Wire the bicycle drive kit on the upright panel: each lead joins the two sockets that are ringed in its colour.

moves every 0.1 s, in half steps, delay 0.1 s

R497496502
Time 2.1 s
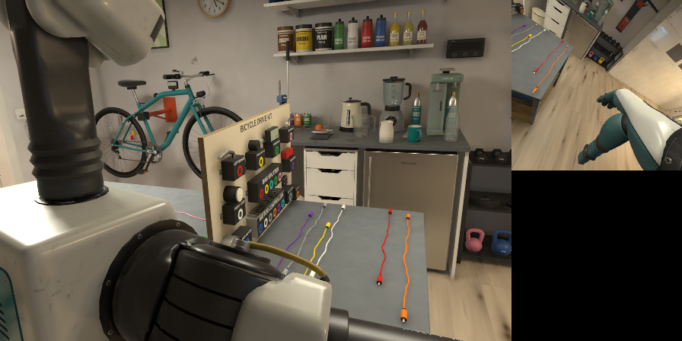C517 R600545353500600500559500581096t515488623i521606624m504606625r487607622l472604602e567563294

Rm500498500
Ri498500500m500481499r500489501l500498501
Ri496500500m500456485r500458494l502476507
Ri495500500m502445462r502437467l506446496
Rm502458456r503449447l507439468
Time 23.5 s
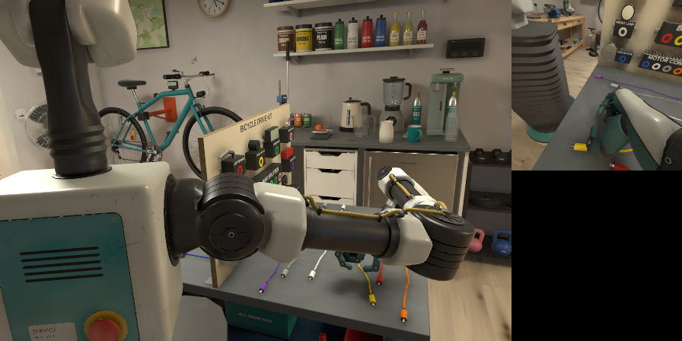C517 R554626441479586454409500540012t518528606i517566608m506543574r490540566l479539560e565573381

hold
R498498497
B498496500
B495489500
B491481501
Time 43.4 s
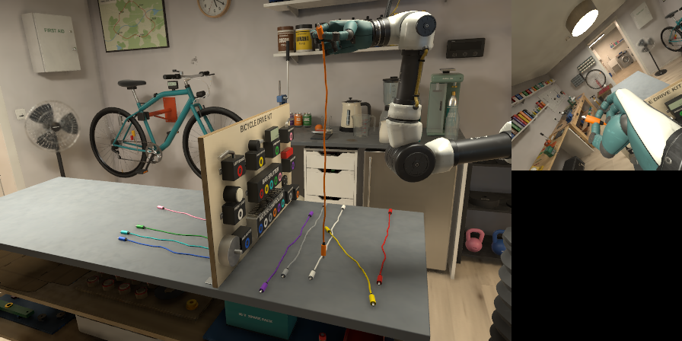C517 R536490467426520435433488573001t517534606i519556608m507545563r490543556l478542551e591564465

B487464534
B488467531
B489470527
B490474524
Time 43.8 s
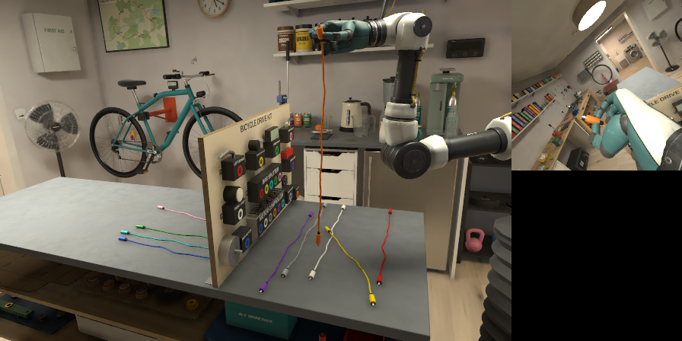C517 R536490468433520429426488566001t517534606i519556608m507545563r490543556l478542551e591564471

B492478520
B493482517
B495486513
B496490509
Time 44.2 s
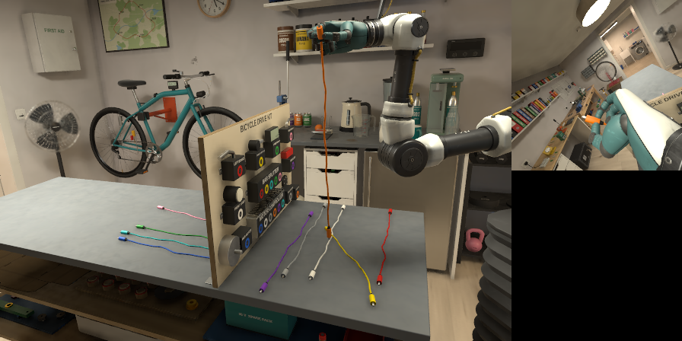C517 R536490469437520425423488562001t517534606i519556608m507545563r490543556l478542551e591563475

B498494505
hold
hold
hold
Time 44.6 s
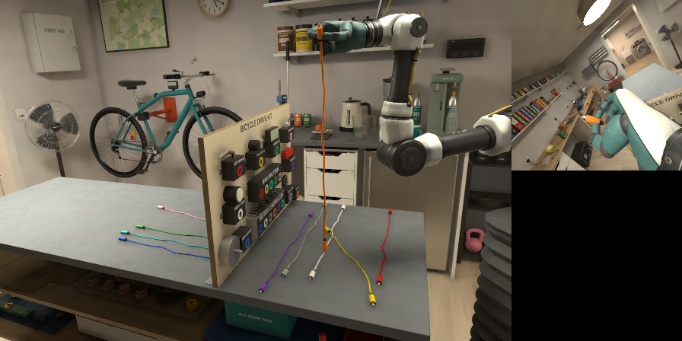C517 R536490469438520424422488561001t517534606i519556608m507545563r490543556l478542551e591563476

hold
R509496488499502498500
R517494474496504498500t501504498
R522494459495506496500
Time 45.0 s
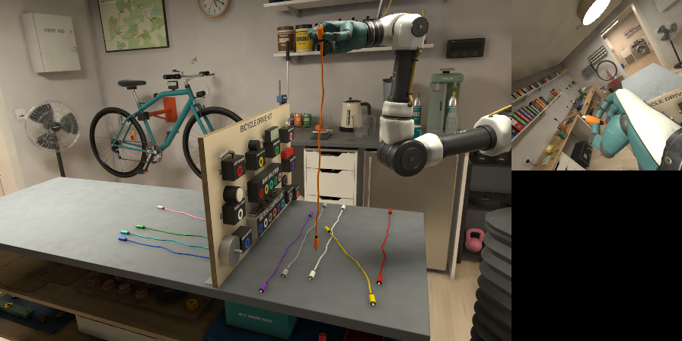C517 R536490468437520425422489562001t517534606i519556608m507545563r490543556l478542551e591563475

R525498452495508496500
R526512454493512492500
R527532463492516491500
R519562493494520490500
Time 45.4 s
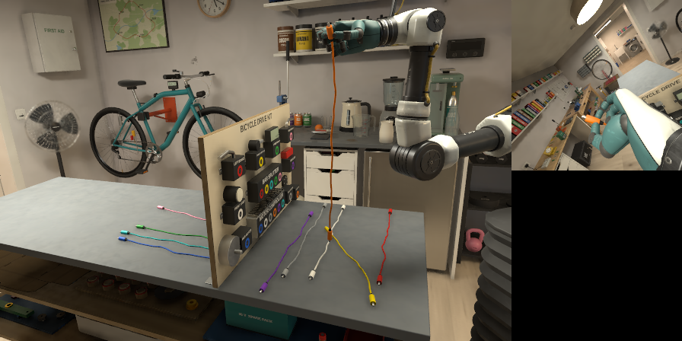C517 R540492459433519428426495567001t518534606i519556608m507545563r490543556l478542551e594562462

R508584525498520492500t501505498i501494496
R501594553499520494500i501494497
R500594563500520493500
R505588567500520493500
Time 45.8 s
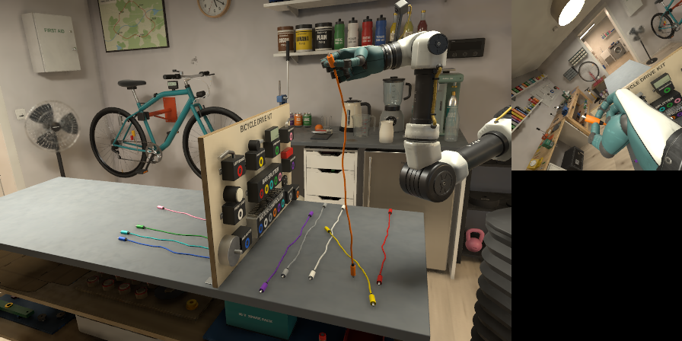C517 R541509465425521437436500577001t518534607i519556608m507545563r490543556l478542551e599574456

R509582569502518492500
R514578573503518493500
R513578576505518492500
R513578576504520491500
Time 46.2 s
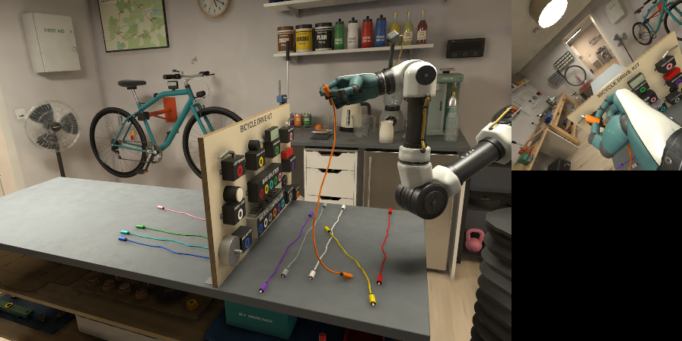C517 R542526480419526447446502584001t518534607i519556608m507545563r490543556l478542551e602590467

R511578577505520490500
R513576576505520490500
R513576576506520487500
R513574576505520485500
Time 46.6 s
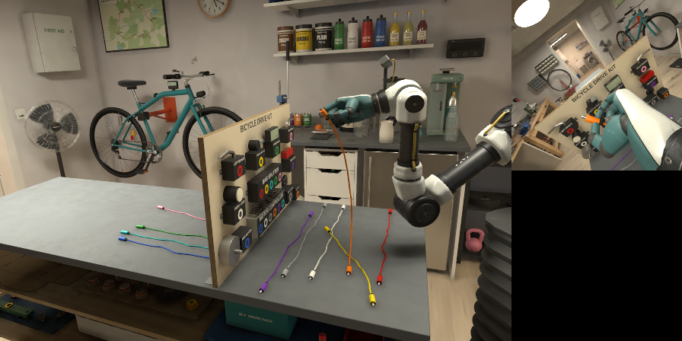C517 R544542497415533460458502591001t518534607i519556608m507545563r490543556l478542551e608604486

R511574577507522484500
R511574577509522483500
R512574574509524483500
R512574574508524481500
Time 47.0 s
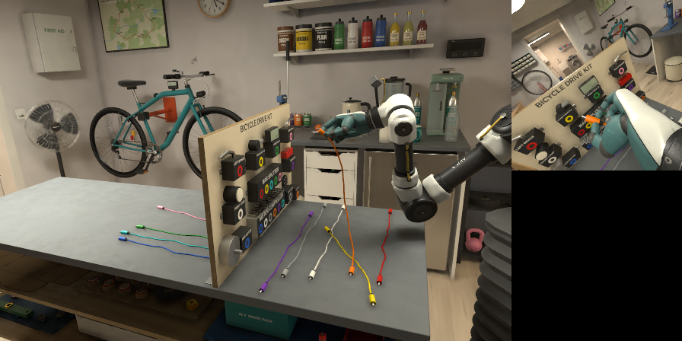C517 R546558513414544474472502596001t518534607i519556608m507545563r490543556l478542551e619612510

R511576573508526481500
R511576573508526481500
R511578573507526480500
R511576573507526480500
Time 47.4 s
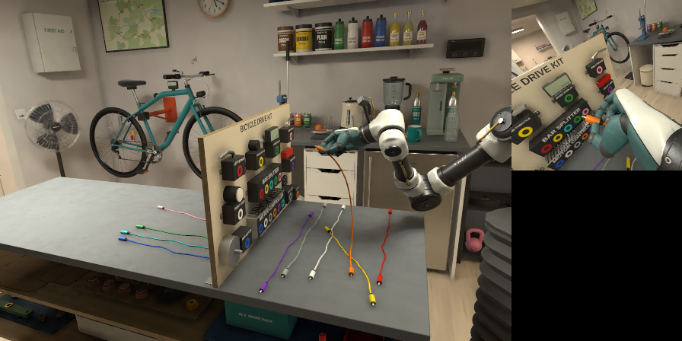C517 R548575529417555491489499599001t518534607i519556608m507545563r490543556l478542551e632612530

R512578574507526480500
R513578572507526480500
R514576573504528479500
R514574573504528479500
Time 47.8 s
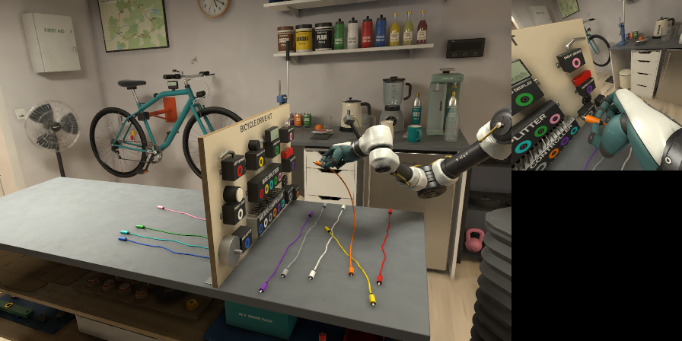C517 R550591544425566508506496600001t518534607i519556608m507545563r490543556l478542551e643607543

R516576577504528479500
R517574576504528479500
R522572575501528478500
R525572576500530477500
